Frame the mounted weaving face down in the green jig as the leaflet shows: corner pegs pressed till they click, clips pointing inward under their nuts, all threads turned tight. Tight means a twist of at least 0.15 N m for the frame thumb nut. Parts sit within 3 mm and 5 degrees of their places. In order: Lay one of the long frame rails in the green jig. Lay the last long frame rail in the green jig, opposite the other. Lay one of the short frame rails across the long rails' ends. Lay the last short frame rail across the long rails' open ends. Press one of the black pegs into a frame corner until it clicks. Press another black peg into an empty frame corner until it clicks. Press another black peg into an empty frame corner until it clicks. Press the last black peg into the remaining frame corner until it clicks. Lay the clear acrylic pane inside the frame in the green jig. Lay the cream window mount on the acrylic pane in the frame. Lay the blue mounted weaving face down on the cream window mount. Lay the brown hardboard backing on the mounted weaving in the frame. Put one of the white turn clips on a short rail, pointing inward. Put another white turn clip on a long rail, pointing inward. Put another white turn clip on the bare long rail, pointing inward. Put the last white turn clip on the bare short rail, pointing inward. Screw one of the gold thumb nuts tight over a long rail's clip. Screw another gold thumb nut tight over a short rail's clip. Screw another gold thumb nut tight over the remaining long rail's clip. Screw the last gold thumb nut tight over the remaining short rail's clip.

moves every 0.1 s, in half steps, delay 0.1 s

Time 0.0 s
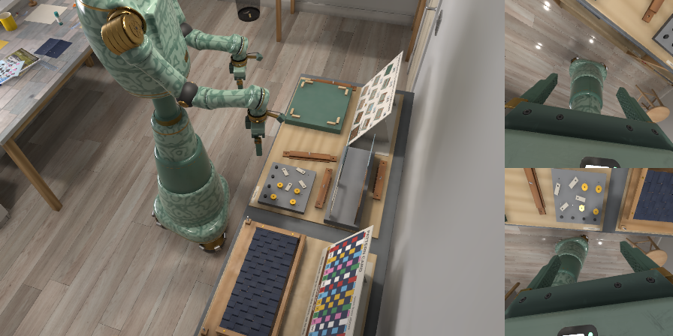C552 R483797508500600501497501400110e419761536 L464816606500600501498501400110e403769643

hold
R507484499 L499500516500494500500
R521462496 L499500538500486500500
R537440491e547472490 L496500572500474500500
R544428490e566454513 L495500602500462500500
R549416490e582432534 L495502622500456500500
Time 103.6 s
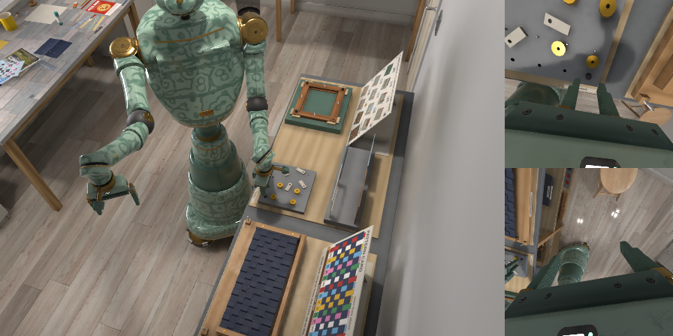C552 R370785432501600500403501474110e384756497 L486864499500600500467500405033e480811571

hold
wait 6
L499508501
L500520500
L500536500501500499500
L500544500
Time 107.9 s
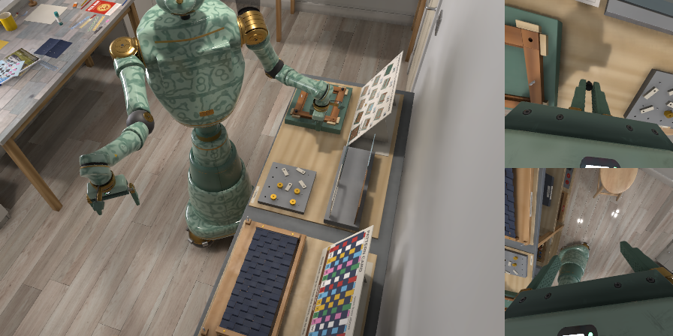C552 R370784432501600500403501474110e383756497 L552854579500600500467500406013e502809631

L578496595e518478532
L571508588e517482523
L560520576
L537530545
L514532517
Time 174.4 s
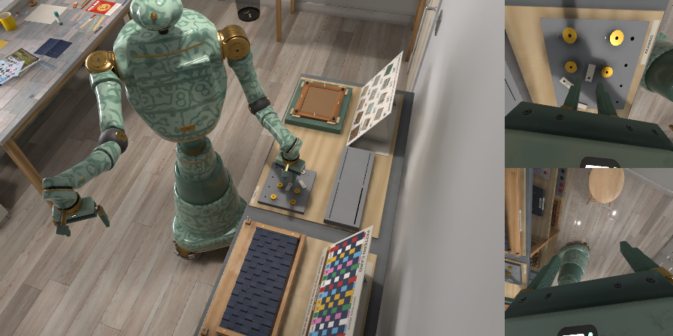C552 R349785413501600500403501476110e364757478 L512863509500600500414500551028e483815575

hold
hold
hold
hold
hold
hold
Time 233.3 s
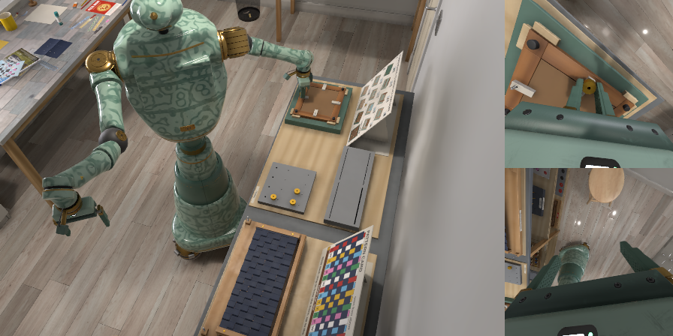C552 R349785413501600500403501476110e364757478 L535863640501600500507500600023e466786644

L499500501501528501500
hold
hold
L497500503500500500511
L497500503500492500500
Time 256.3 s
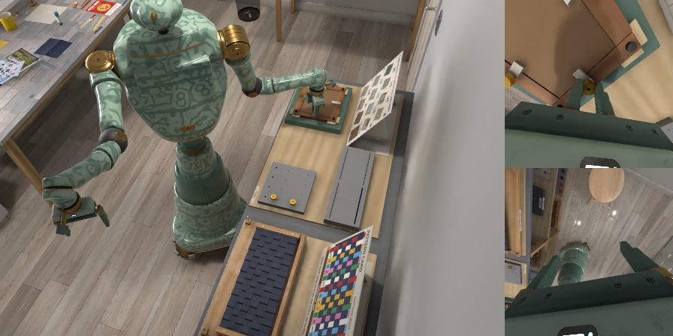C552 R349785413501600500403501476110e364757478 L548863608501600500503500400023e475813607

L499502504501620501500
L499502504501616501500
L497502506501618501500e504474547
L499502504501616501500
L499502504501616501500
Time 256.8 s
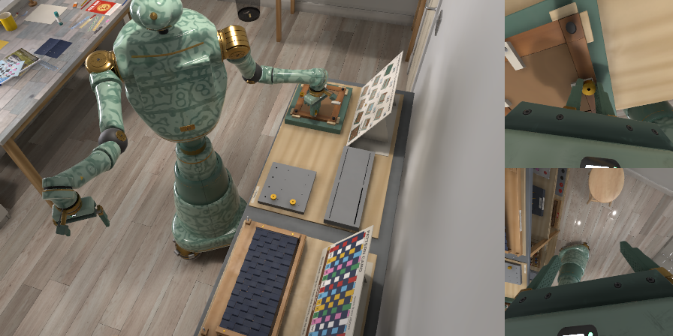C552 R349785413501600500403501476110e364757478 L548863608501600500414501449023e476806620

L499502504501620501500e509474537
L499502504501620501500
L500502506501616501500
L500502506500618500500e510476527
L500502506500618500500
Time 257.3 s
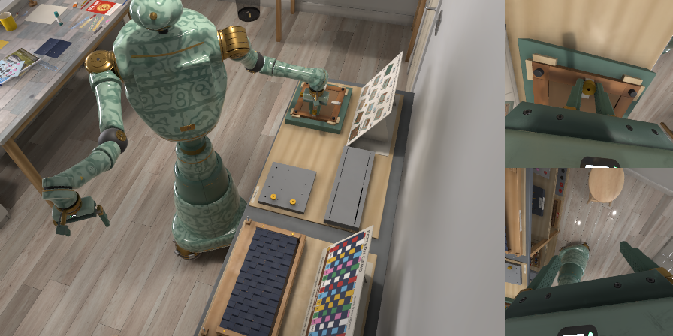C552 R349785413501600500403501476110e364757478 L548863608501600500414501551023e478799629

L499502504503618500500
L499502504503618500500e510478521
L500502506500616500500
L500502506500594500500
L499502504501568501500e507490510
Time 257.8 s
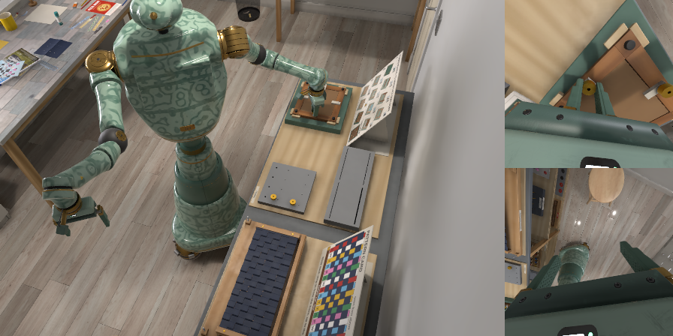C552 R349785413501600500403501476110e364757478 L547863608501600500497500600023e481793635

L500502503503538500500
hold
hold
hold
L500502503500500500511
hold
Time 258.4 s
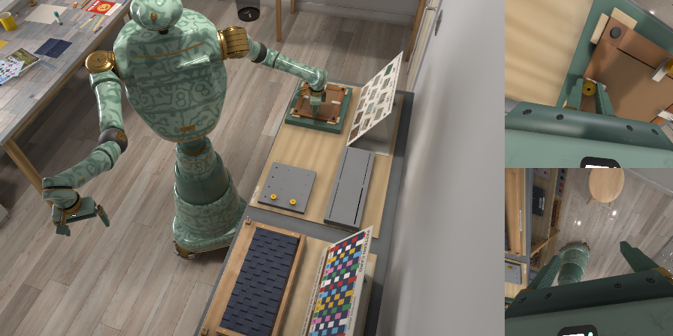C552 R349785413501600500403501476110e364757478 L547863608501600500513500599023e482793635

hold
L501500501
L500500500500474500500
L500500500500428500500
L500500500501394499500e489520480
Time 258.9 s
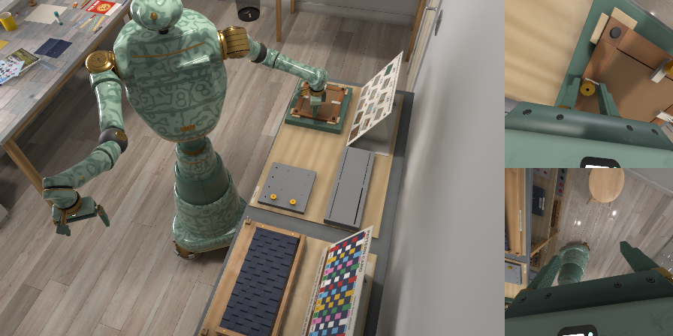C552 R349785413501600500403501476110e364757478 L547864608500600500500500600034e481793635

L500500500501380499500
L500500500500378500500e487526476
L499500501500378500500
L499500501500378500500e489526472
L500498500500380500500
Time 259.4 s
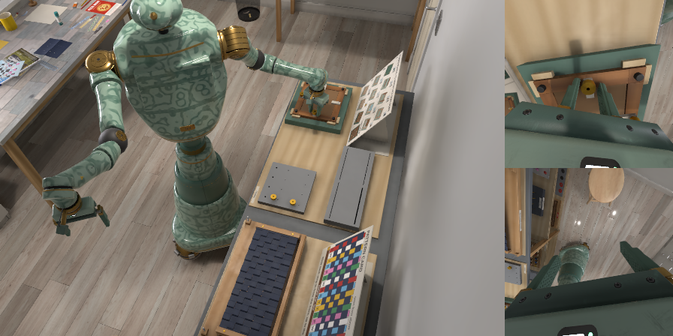C552 R349785413501600500403501476110e364757478 L547864608501600500412500547034e478800628

L500500500501378501500e491528466
L500500500501382501500
L500500500501380499500e491528460
L500500500501380499500
L500500500500378500500
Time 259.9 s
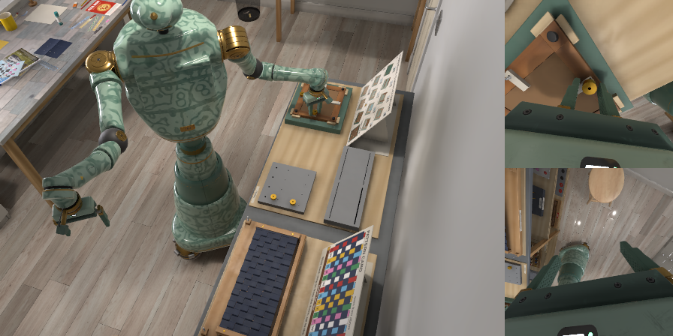C552 R349785413501600500403501476110e364757478 L548863608501600501418501443034e475807619

L500500500500378500500e497528449
L501500499500378500500
L500500497500378500500
L499500499503380500500
L500498500503382500500e507520431
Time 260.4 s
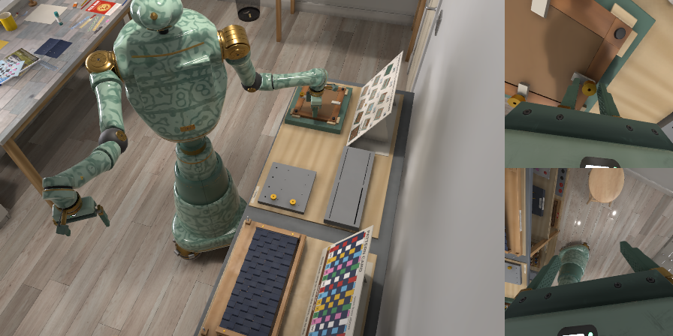C552 R349785413501600500403501476110e364757478 L548864608501600500514500401034e475813605

L500500500500380500500
L500500500500378500500
L500500500501380499500
L501498499501382499500
L500498500500380500500
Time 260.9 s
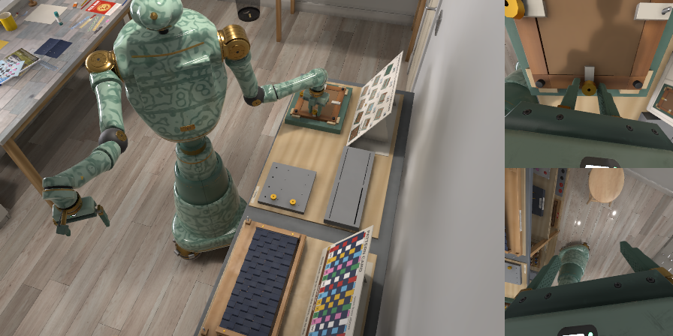C552 R349785413501600500403501476110e364757478 L547864608501600500594499467034e478816585

L500498500501380501500e528494432
L501500499503392500500
L503500500503416500500
L501498501501446499482
L501498501500478500500
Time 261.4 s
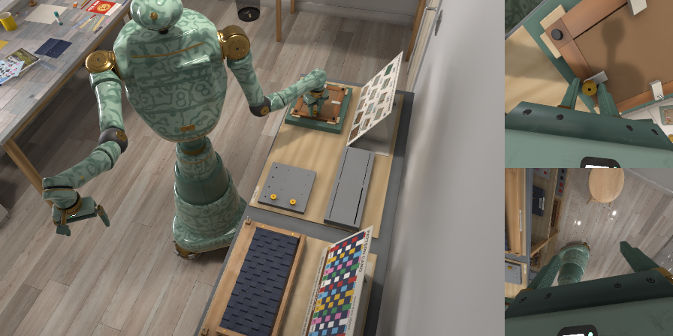C552 R349785413501600500403501476110e364757478 L548864608500600500583500556034e485814571

hold
hold
L500500500501526499500e487506518
L500500500500574500500
L499500501500608500490e470510564
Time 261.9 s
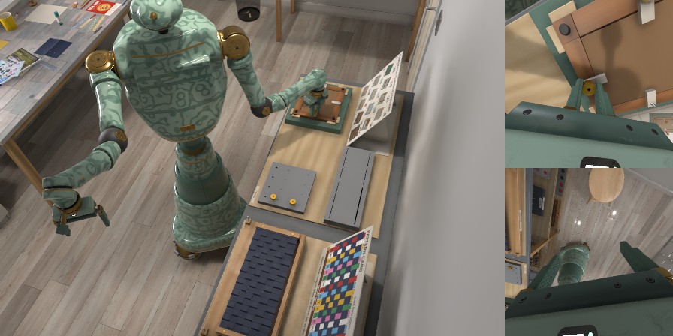C552 R349785413501600500403501476110e364757478 L548864608501600501587499549023e483815575

L500500503500620500500
L500500503500622500500
L500500503500622500500
L500500503500620500500e480494579
L500500503500620500500
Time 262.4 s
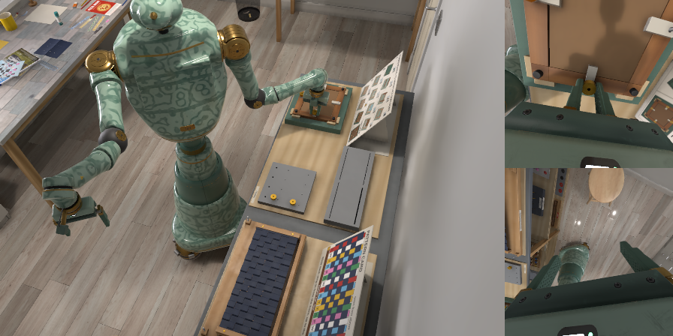C552 R349785413501600500403501476110e364757478 L548864608501600501584500446023e476816593

L499500504501622501500
L500500503501622501500
L500500503501620501500
L500500503501622501500
L500500503501620501500
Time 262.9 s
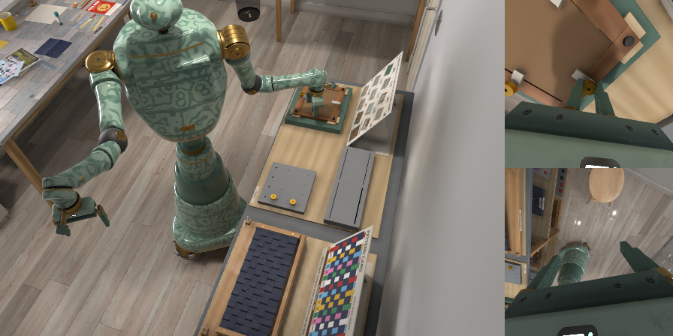C552 R349785413501600500403501476110e364757478 L548864608501600501491501400023e474810612

L500500503501622501500e504474549
L500500503501620501500
L500500503501622501500e509474542
L499500504501620501500
L497500503501622501500e510474535
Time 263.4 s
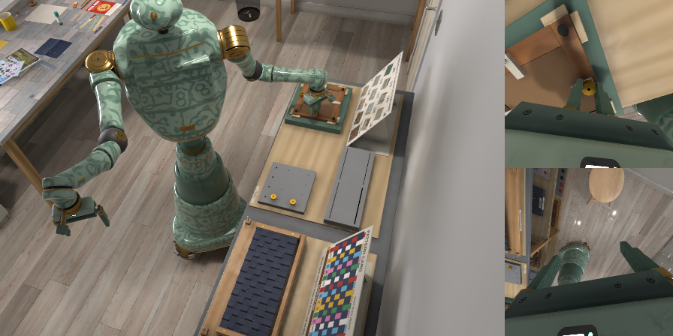C552 R349785413501600500403501476110e364757478 L548864608501600500407501463023e476803624

L499500501501622501500
L500500503501622501500e511476528
L500500503501618501500
L499500504501620501500e513476524
L499500504501620501500
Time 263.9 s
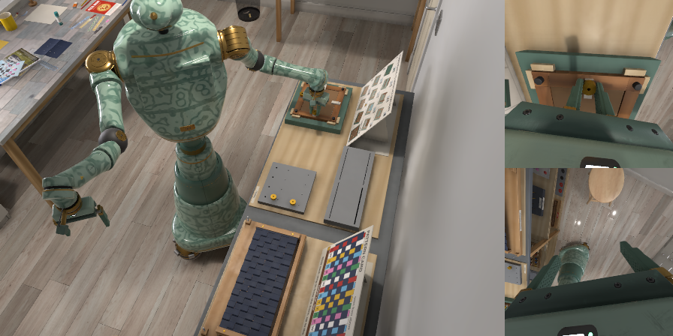C552 R349785413501600500403501476110e364757478 L548864608501600501425500566023e479797631

L499500504501622501500e513476521
L499500504501608501500
L499500504501584501500
L499500504501554501500
L499500504501524501500
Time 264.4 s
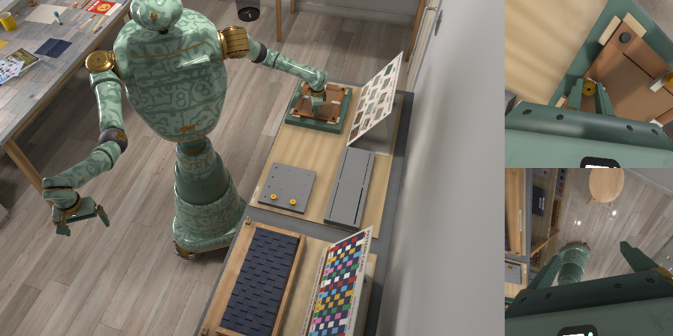C552 R349785413501600500403501476110e364757478 L548864608501600500508500600023e482792636

hold
hold
L499500501500500500500
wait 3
L499500501500498500511
hold
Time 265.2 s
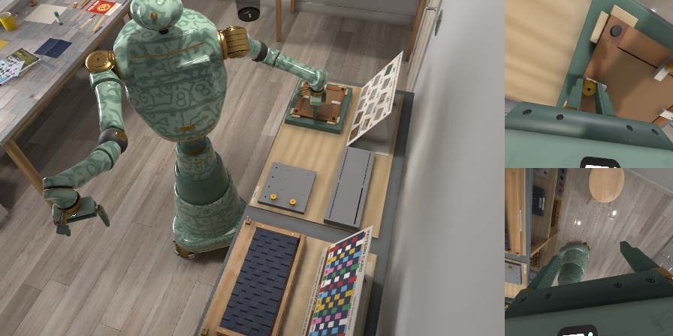C552 R349785413501600500403501476110e364757478 L548864608501600500515500599023e482791636

L499500504501498501500
hold
L501500501500496500500
L501500499500460500500
L500498500500414500500e491516489
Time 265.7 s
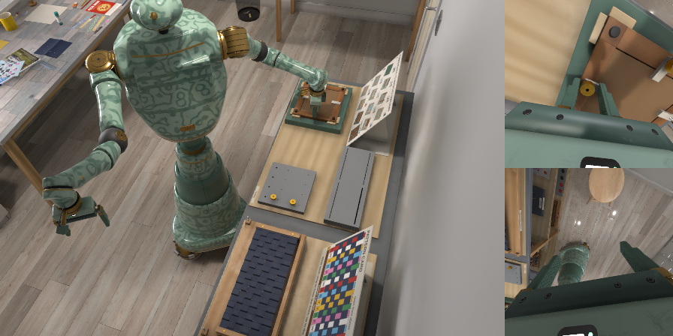C552 R349785413501600500403501476110e364757478 L548864608500600501510499599034e482792636

L500498500501386499500
L500500500501380499500e487524479
L500500500500378500500
L500500500500380500500e487526476
L500500500501380499500
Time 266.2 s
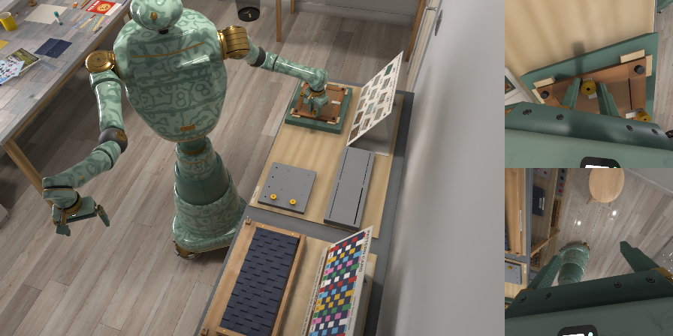C552 R349785413501600500403501476110e364757478 L548864608500600500420500560034e479798631

L499500499501380499500e487526470
L500500500500380500500
L500500500500380500500e491526466
L500500500500380500500
L499500499500380500500e491528460
